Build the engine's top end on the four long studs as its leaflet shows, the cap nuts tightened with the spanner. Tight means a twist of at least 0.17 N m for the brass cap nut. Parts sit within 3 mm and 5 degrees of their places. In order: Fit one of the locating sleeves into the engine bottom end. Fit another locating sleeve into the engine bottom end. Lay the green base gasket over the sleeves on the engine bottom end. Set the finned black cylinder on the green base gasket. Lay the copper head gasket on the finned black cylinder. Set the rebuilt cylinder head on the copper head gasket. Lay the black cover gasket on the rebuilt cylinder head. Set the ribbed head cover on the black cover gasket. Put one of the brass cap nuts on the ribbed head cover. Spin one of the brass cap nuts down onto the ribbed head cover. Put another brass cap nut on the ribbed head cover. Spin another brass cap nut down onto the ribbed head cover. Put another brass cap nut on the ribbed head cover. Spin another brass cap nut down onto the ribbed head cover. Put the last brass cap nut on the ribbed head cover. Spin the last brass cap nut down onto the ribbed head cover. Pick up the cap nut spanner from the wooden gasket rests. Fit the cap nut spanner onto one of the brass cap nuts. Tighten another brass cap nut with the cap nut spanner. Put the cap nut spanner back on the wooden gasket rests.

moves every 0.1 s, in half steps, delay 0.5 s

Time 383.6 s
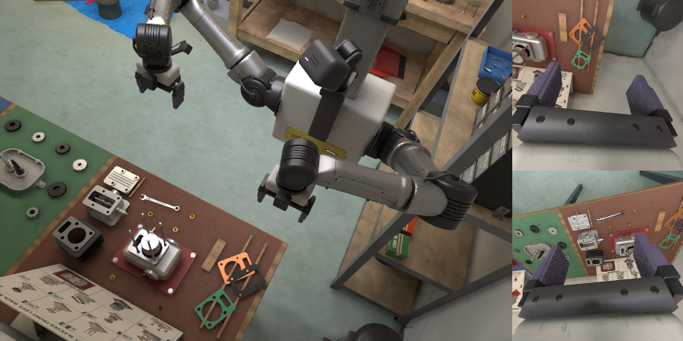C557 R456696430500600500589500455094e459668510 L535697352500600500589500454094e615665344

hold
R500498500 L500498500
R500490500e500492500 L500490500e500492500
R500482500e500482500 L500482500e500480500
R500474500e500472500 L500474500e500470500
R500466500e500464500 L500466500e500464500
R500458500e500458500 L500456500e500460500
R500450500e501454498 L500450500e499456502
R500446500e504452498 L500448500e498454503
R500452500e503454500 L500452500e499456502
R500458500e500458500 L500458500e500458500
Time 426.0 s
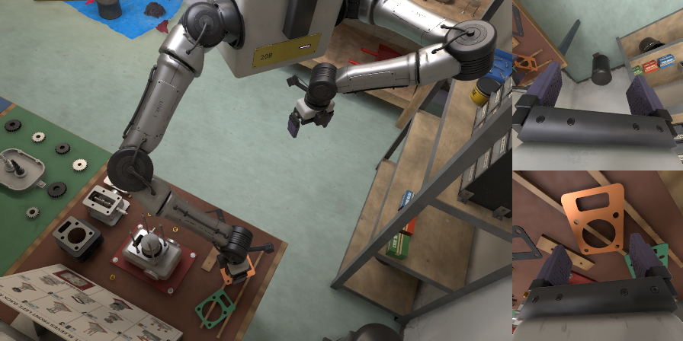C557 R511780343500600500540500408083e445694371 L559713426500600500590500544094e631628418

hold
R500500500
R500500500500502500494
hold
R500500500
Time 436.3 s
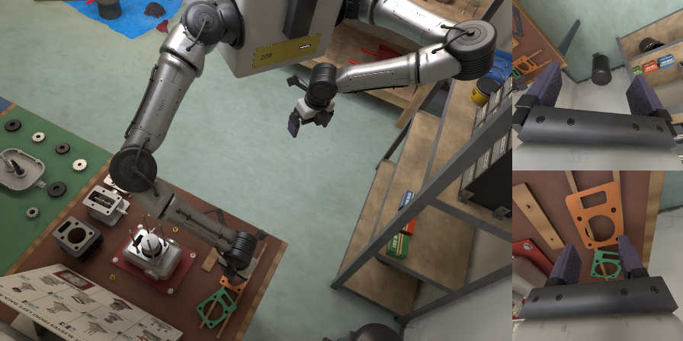C557 R515777338500600500588500453064e450690366 L559713426500600500590500544094e631628418

R500520500
R500538500
R500542503
R502530501498502499500
R500516500
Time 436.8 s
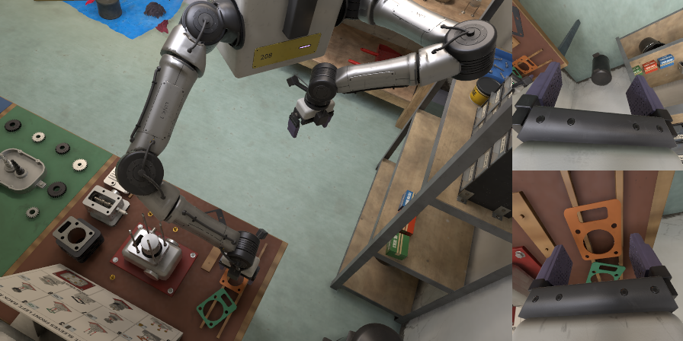C557 R515780339500600500589500455083e451692367 L559713426500600500590500544094e631628418

hold
hold
R500500500500500500494
hold
hold
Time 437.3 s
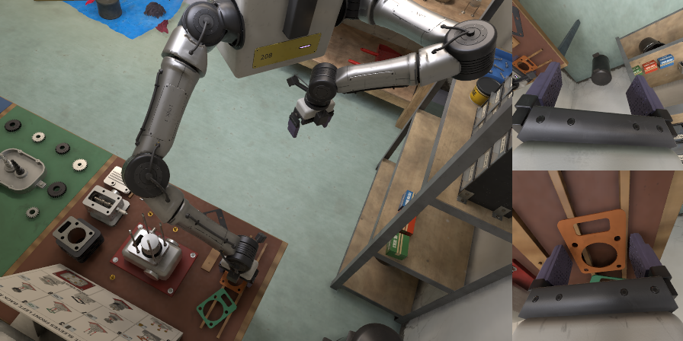C557 R515788339500600500589500454083e454696368 L559713426500600500590500544094e631628418

hold
R497500500500500500494
hold
R496500502499500502494
hold
R495500504502500501494
hold
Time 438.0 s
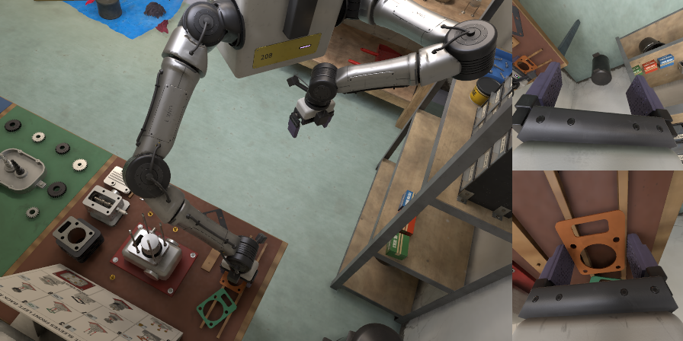C557 R516788339501600500589499454074e454696368 L559713426500600500590500544094e631628418

hold
R493472502500498500500
R493446502500492500500
R497442498499464502500e482462487
R503460500502436501500e494466485
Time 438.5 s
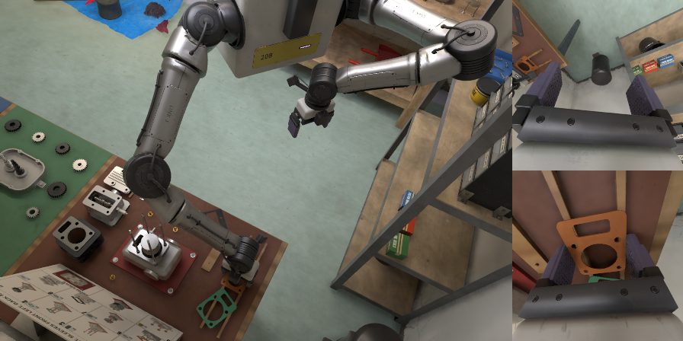C557 R516788339501600500589499455073e454696368 L559713426500600500590500544094e631628418

R504480501502418501500e501476488
R500496500500412500500e503486492
R500502500500408500500
R500504500500408500500
R502502501500410500500
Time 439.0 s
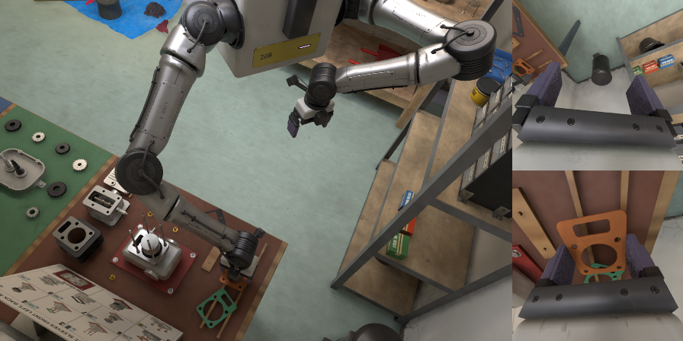C557 R515779339500600499596499472073e451689366 L559713426499600500590501544094e631628418

R500506500500410500500e510490493
R501520498500420500500
R501538498500436500500
R500546503500462500500
R500542503499484502500
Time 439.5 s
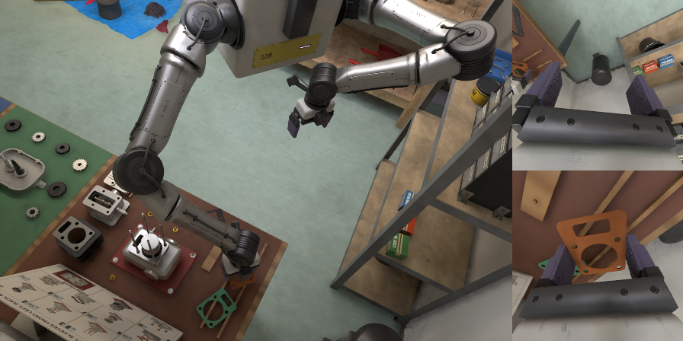C557 R516778339500600500586500551073e452687364 L559713426500600500590500544094e631628418

R498524499
hold
R498500499
hold
R500500500500500500510
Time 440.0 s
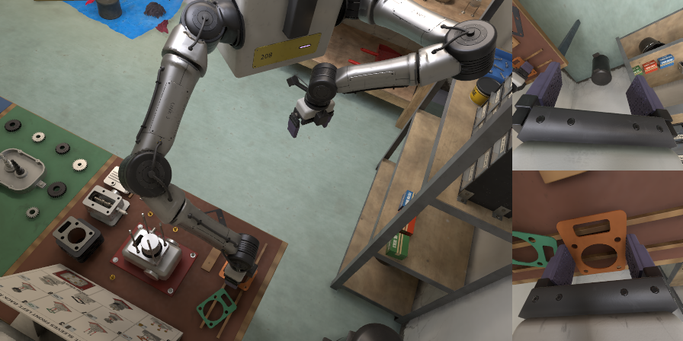C557 R516786339500600500546500589073e457690364 L559713426500600500590500544094e631628418

hold
hold
hold
hold
hold
R500496500
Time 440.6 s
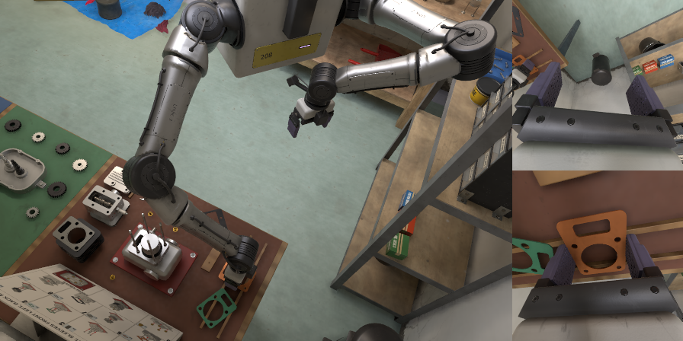C557 R516788339500600500545500589073e457691365 L559713426500600500590500544094e631628418

R500476500
R499456494501502498494
R490448470501520498500
R482450444500538500500e487470490
R476460425500550500500
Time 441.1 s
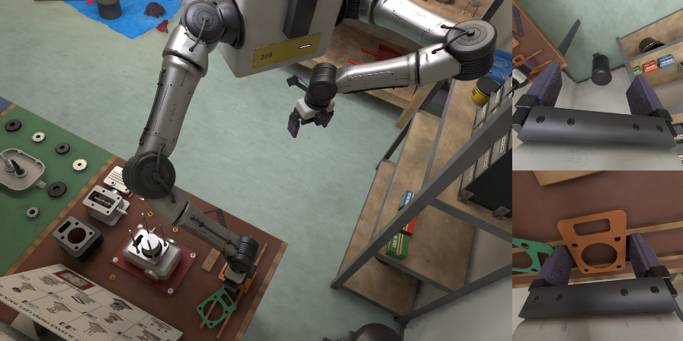C557 R516788339500600500545500589083e457691364 L559713426500600500590500544094e631628418

R476470422500552500494
R481498446500538500500
R490522473500520500494
R499524492
R501510498500502500494
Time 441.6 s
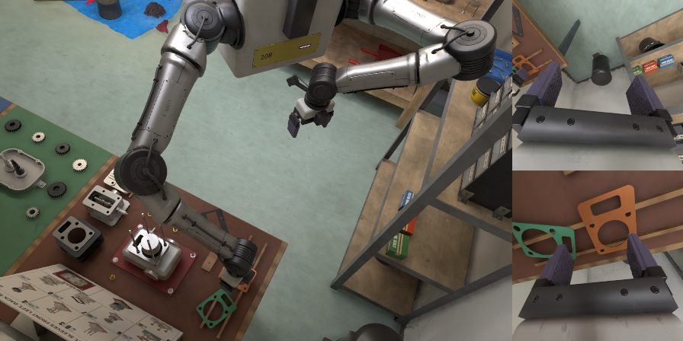C557 R512776329500600500565500576077e453684363 L559713426500600500590500544094e631628418

hold
R498500499500500500494
hold
R500500500500500500494
hold
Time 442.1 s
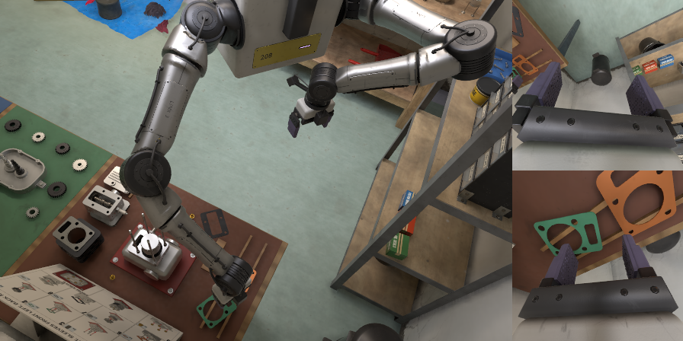C557 R510778321501600501578499562059e456686363 L559713426500600500590500544094e631628418

R500500500500500500494
hold
R500500500500500500494
hold
R500500500500500500494
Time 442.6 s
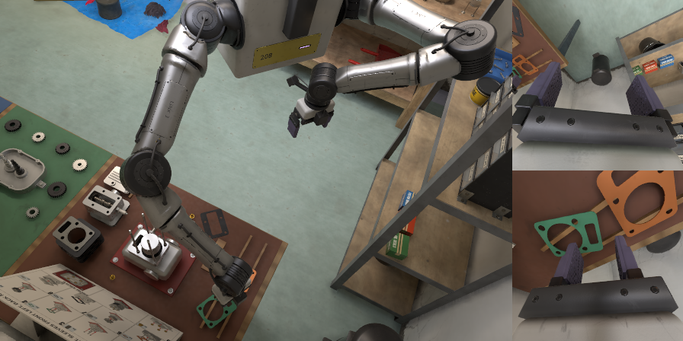C557 R510778321501600501579499562047e456686363 L559713426500600500590500544094e631628418

hold
R500500500500500500494
hold
R500500500500500500494
hold
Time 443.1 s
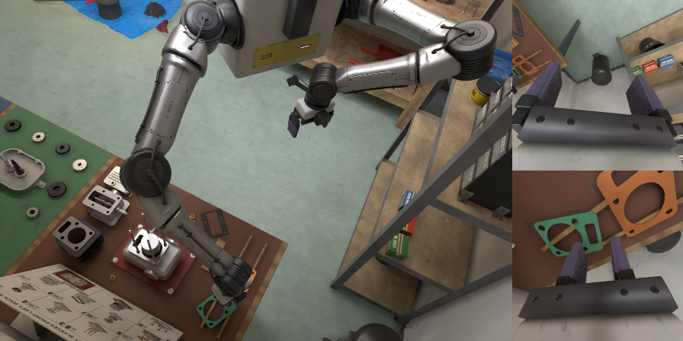C557 R510778321501600501579499562029e456686363 L559713426500600500590500544094e631628418

R500500500500500500494
hold
R500500500500500500497
hold
R500502500500498500497
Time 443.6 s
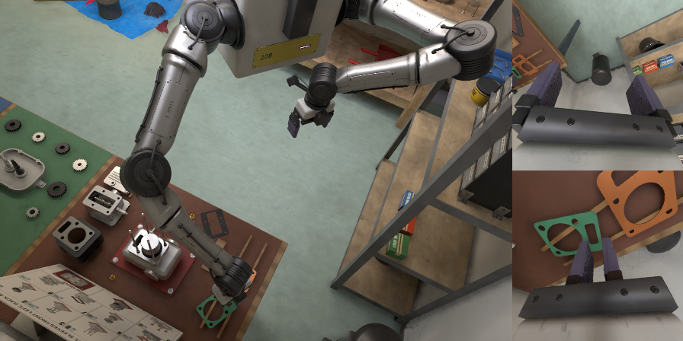C557 R510778321501600501579499562017e456686363 L559713426500600500590500544094e631628418

R499518502
R499536502499500502500
R500540503
R502534501
R498526499
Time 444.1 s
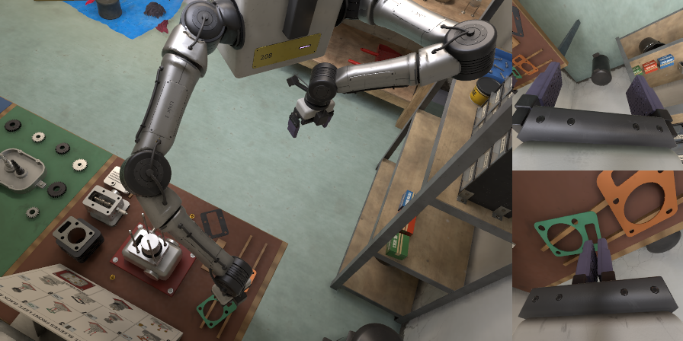C557 R510778321501600501578499562000e456686363 L559713426500600500590500544094e631628418

R500522500
R500514500
hold
R499506494
R497506490
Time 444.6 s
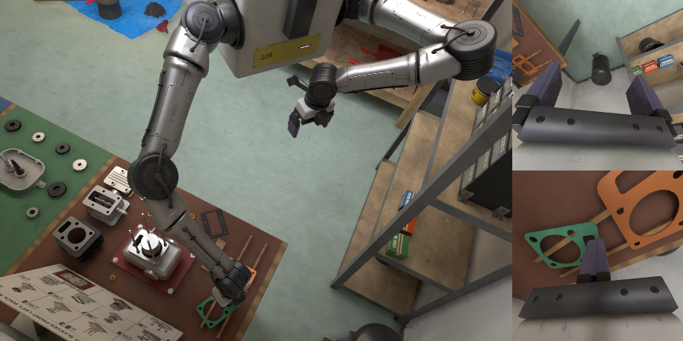C557 R509786321500600500578500562000e460692364 L559713426500600500590500544094e631628418

R496506489
R496502495500500500522
R498484499e495484494
R497460500
R500446497
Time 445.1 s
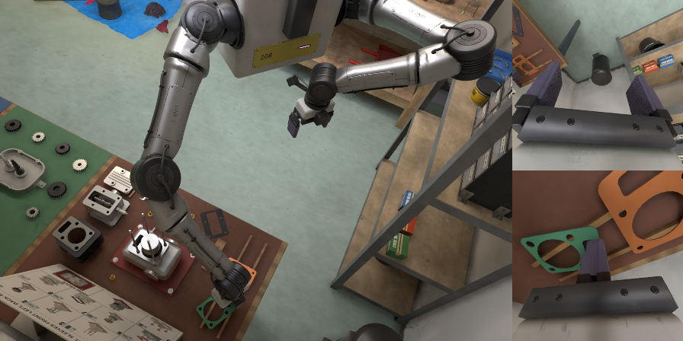C557 R509788320500600500578500562000e461692364 L559713426500600500590500544094e631628418

R498450499
R502470501500500500500
hold
hold
R499500502
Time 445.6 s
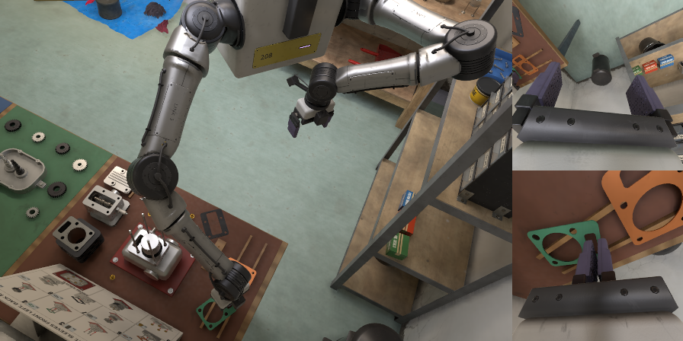C557 R509781320500600500578500562015e458688363 L559713426499600500590500544094e631628418

hold
R500498500
R500476500500502500500
R500450500500506500540
R500448497500532500540
R503464500500560500540e487478498
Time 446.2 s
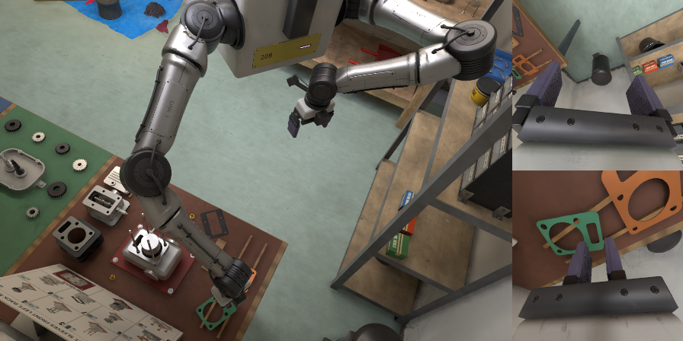C557 R509777320500600500578500562022e456686363 L559713426500600500590500544094e631628418

R503488502500578500540
R503502502500584500540
R502512501500586500538
R503512502500586500500
R503512502501586498500e504508501
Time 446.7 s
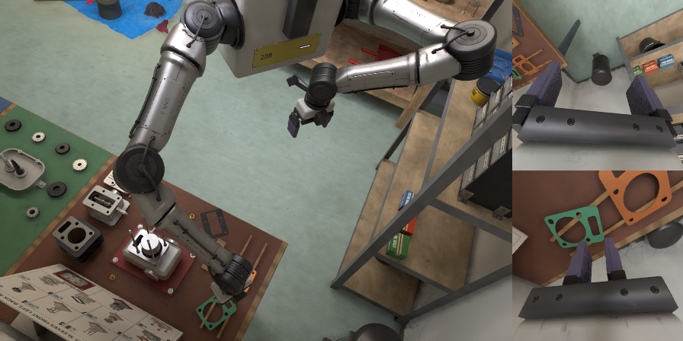C557 R509768320500600500587500549028e452681362 L559713426499600500590501544094e631628418

R503512502501586498500
R503520500500582500500
R502530501500574500500
R502542501500550500500
R502548501500526500500
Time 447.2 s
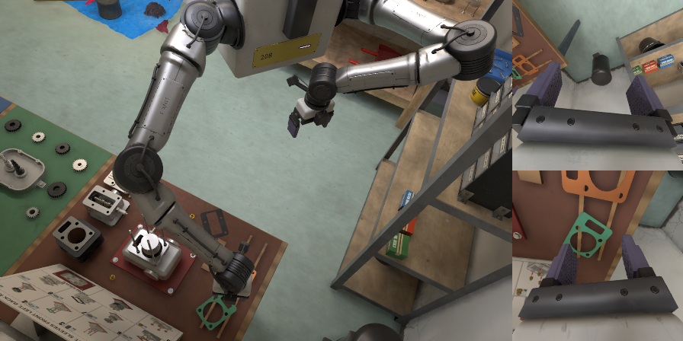C557 R510769320500600500596500474073e452683363 L559713426500600500590500544094e631628418

R500534500
hold
R498500499
hold
hold
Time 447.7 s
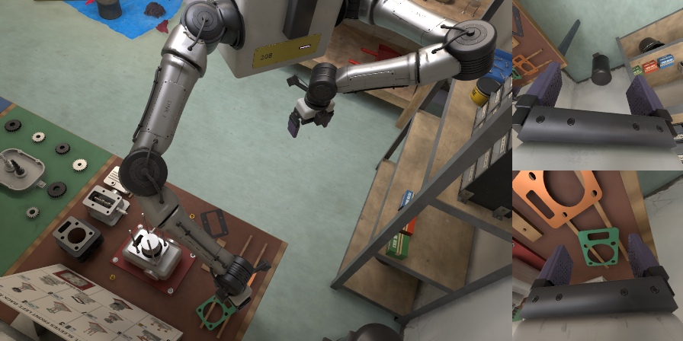C557 R510777320500600500564500423079e456689364 L559713426500600500590500544094e631628418

hold
R500520500
R503538500
R503542502
R502530501e519512502
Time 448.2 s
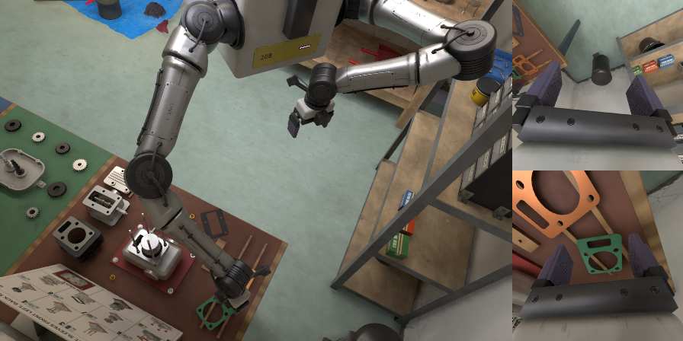C557 R510780321500600500562500422079e457690364 L559713426500600500590500544094e631628418

R498514499
hold
R500502500
R500502500498500499497
hold
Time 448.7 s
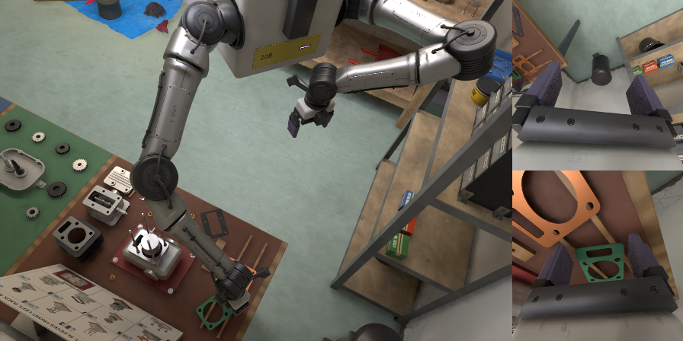C557 R511787321500600500562500422079e461694365 L559713426500600500590500544094e631628418

hold
hold
R501502498498500499497
hold
R501502498500500500497
hold
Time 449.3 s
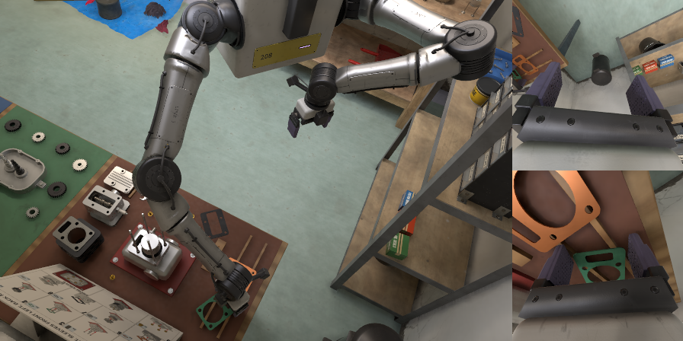C557 R510788321500600500562500422079e461694365 L559713426500600500590500544094e631628418

R502502501498500499497
hold
R500502500500500500497
hold
hold
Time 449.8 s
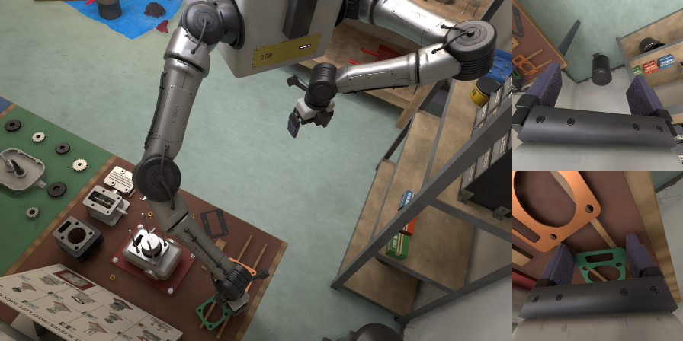C557 R510788320500600500562500422074e461694365 L559713426500600500590500544094e631628418

R500474500
R500440500
R498406499
R493386502500496500500
R484378508500488500500e439430495
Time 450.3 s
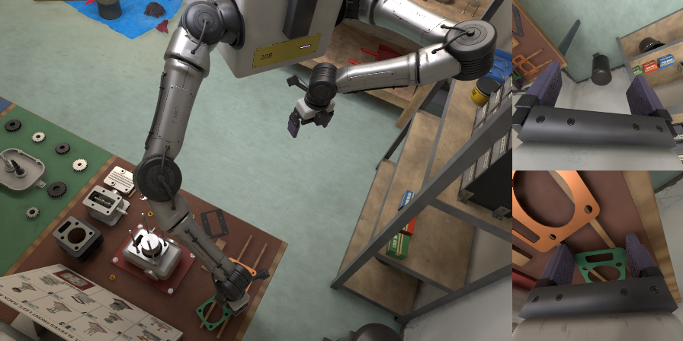C557 R510788320500600500562500422073e461694365 L559713426500600500590500544094e631628418

R472378514500478500500e434428501
R456384522502464501500e426432512
R439394532502452501500e416440525
R421412539502438501500e409448539
R408426546502428501500e405450551
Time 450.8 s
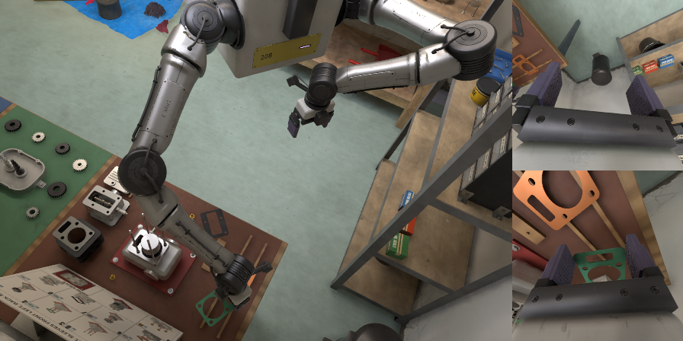C557 R510767321500600499564499423073e449681363 L559713426499600500590500544094e631628418

R399440552503420500500e403450563
R395448554503416500500e404458576
R392452554502416501500
R392452554502414501500
R393452553502414501500
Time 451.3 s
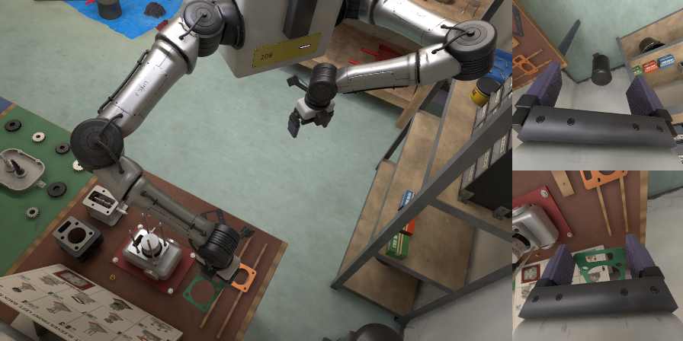C557 R495739329500600499590500456073e426665371 L559713426499600500590501544094e631628418

R393452553500414500500
R392454554500414500500
R395464554502418501500
R414504545502432501500e465484581
R436546532500448500500
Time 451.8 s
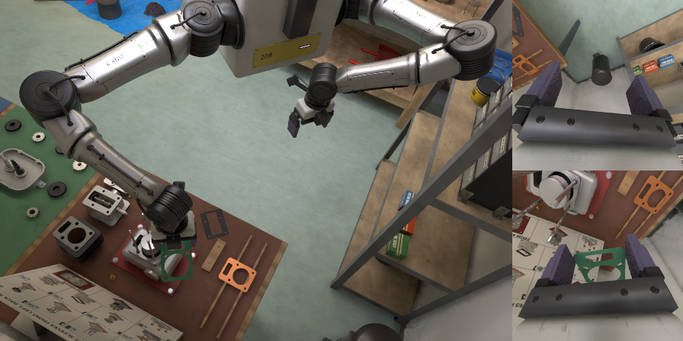C557 R467725343500600500595500530073e403655394 L559713426499600500590501544094e631628418

R467558518500470500500
R488546506
R498526499
hold
hold
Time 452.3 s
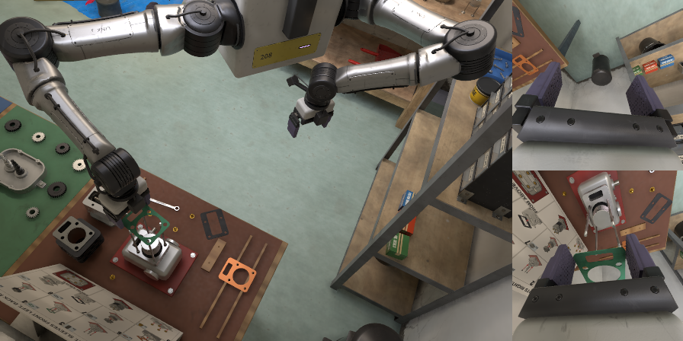C557 R442720356501600500553500585073e392649417 L559713426499600500590501544094e631628418

hold
R501502498
R501504498497500500500
R500510500
R499516502
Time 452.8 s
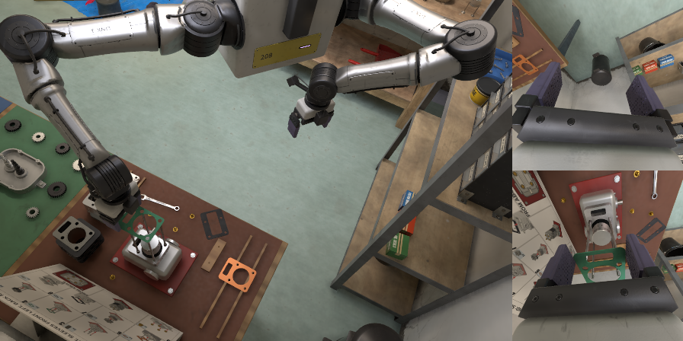C557 R439728357500600500545500589073e392649416 L559713426500600500590500544094e631628418

R500522500
R500526500
R500542500
R500560500
R500570500
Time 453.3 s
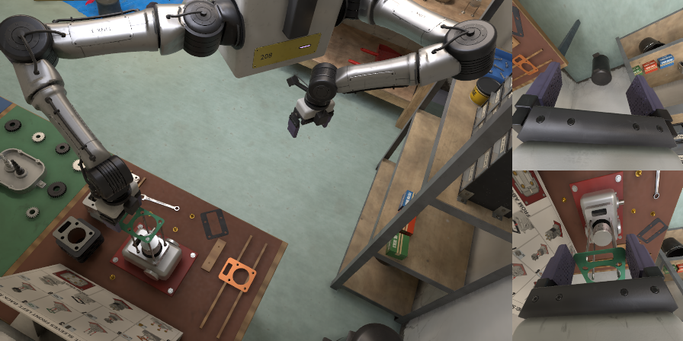C557 R439730357500600499545501589073e392649416 L559713426500600500590500544094e631628418

R500572500
R500572500
R502572501
R502572501
R500568500
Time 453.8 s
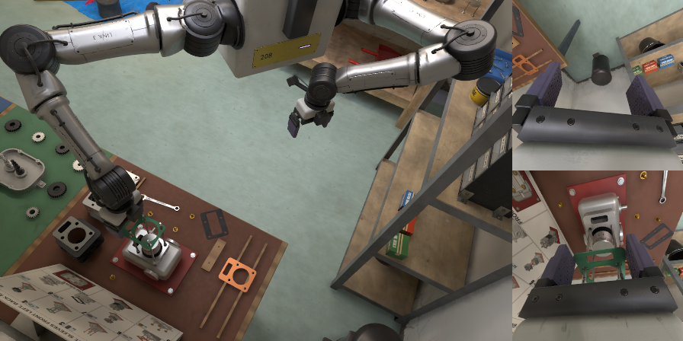C557 R439743357500600499545501589073e395652410 L559713426500600500590500544094e631628418

R500550500
R500534500
R500524500
R500518500
R500510500
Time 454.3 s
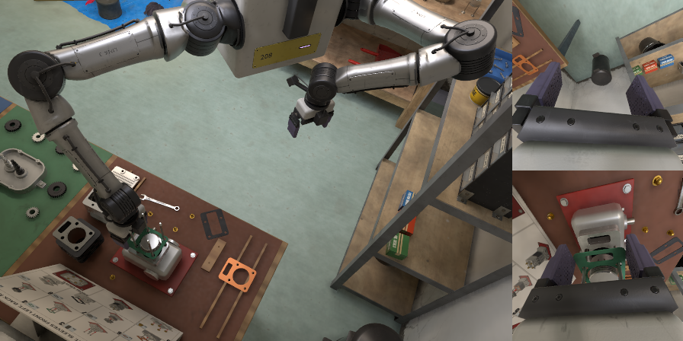C557 R439762357500600499545501589073e400658400 L559713426500600500590500544094e631628418

hold
hold
hold
R500500500500500500512
hold
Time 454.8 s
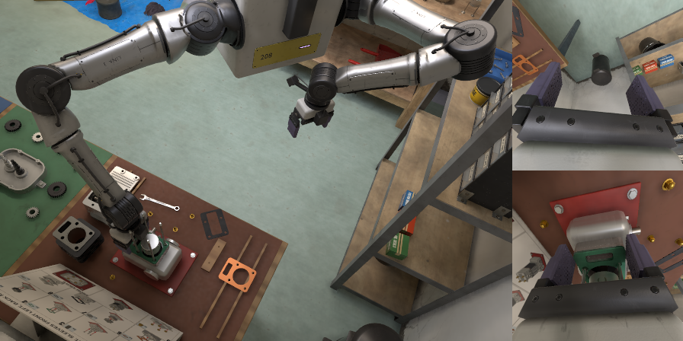C557 R439769357500600499545501589073e402661396 L559713426500600500590500544094e631628418

hold
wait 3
R500484500
R500456500
R496424499502498501500
R493398500503494502500
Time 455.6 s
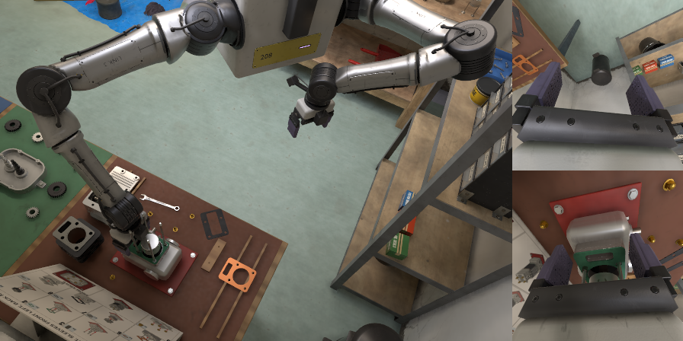C557 R439769357500600499545501589085e402661396 L559713426500600500590500544094e631628418

R486390502504476508500
R473396502506454519500e476476549
R460426503507434528500e482486534
R453468503503422532500e491492518
R450496500499416534500e494494511
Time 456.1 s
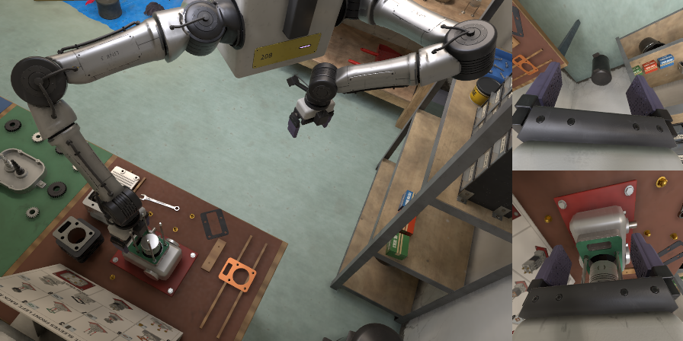C557 R438757357500600500544501590085e397655404 L559713426500600500590500544094e631628418

R448510499495416536500e495494514
R451510499489416534500e490490523
R452510497483416532500
R456508495477416528500
R458508493474416525500
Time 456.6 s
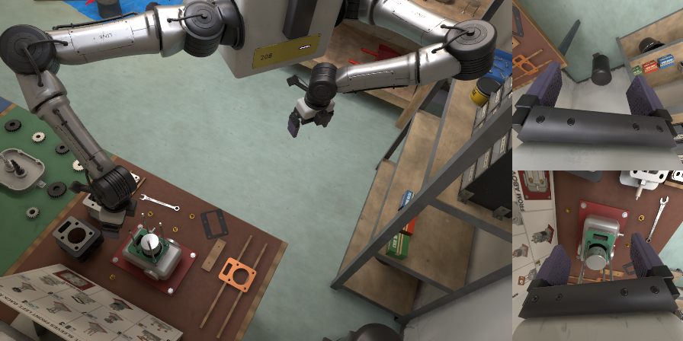C557 R429738358479598497493502600085e394650412 L559713426500600500590500544094e631628418

R460508493470418520500e488478546
R465506494469422514500e486494559
R470504497471428508500e485512571
R476504499475440504500e485522574
R480504500480452500500e488536573
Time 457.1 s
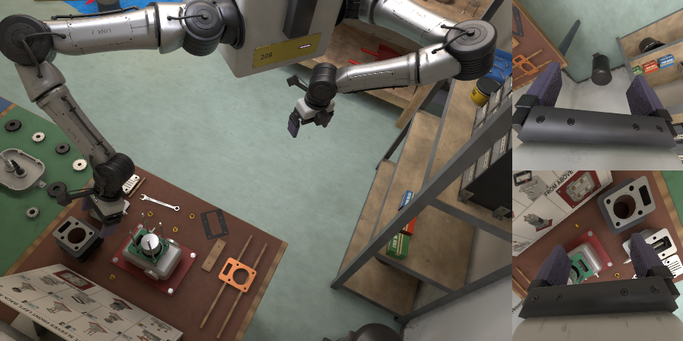C557 R417741357467586460424501566085e391646420 L559713426500600500590500544094e631628418

R483502500480456500500
R484502501481456498500
R485506504484460498500
R485506504485462496500e528630600
R488504503486462495500e537624575
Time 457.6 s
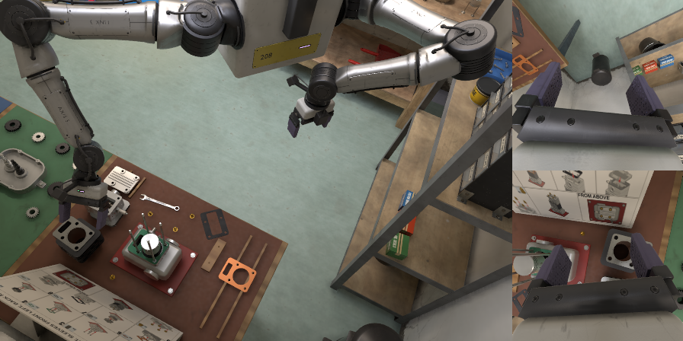C557 R409743356496569427400501506085e388649438 L559713426499600500590500544094e631627418

R488502503485460494500e539610544
R483504502482452491500e538602509
R479506504481442486500
R480512507480440483500
R481534508482444484500
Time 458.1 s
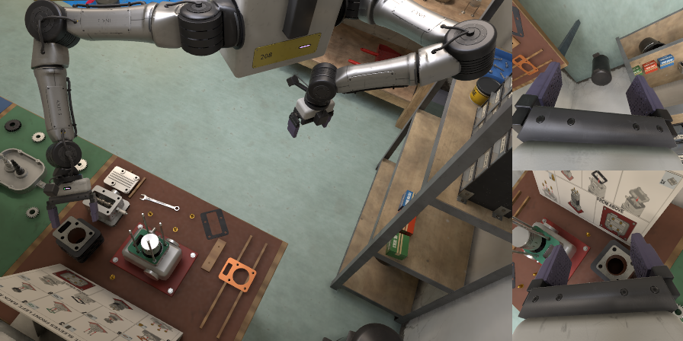C557 R405744356526557422405500469085e392677463 L559713426500600500590500544094e631628418

R482554507486450485500e526554395
R488560506491466488500e533554405
R496558502496484495500e537550433
R500544503500494500500e527534463
Re512516487
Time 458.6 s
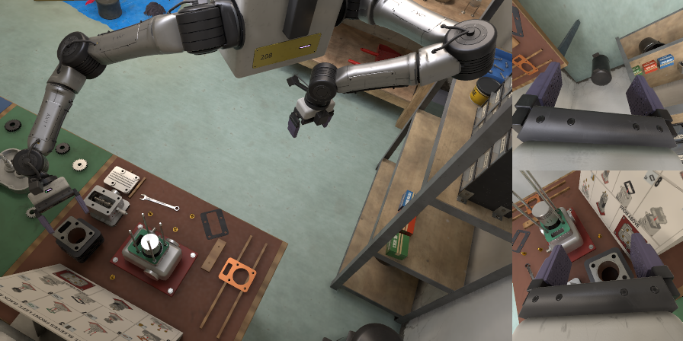C557 R400747358566539436430500428085e400698454 L559713426500600500590500544094e631627418

hold
R498500499
hold
hold
R500512500
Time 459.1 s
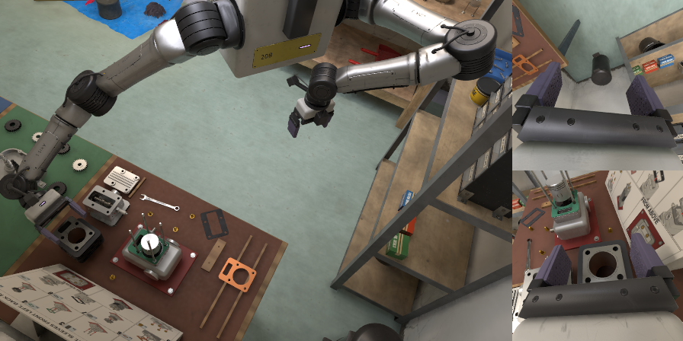C557 R398760359581530449447500415085e407709438 L559713426500600500590500544094e631628418

R500530500
R501538498e520518470
R501532498e520518470
R500522500e514510481
Re506504492
